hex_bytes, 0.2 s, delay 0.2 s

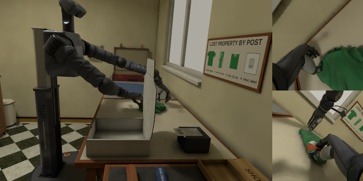R 58 409 1265, 53 85 3, 85 -53 5, 1, tips 17 43 123, 21 59 126, 4 58 126, -13 52 122, -28 54 109. L 229 389 1334, -13 99 0, -99 -13 4, 38, tips 15 -21 124, 21 -73 125, 4 -74 125, -12 -74 122, -28 -76 109. Base. Camera 442, 1 23 97, 100 -5 0

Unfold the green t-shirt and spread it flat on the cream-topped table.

800800800800800800FF48008008008008008008008008008008008008008008008017FF88E8017E57EB9B5800800800800800800800800800800800800800800800800800800
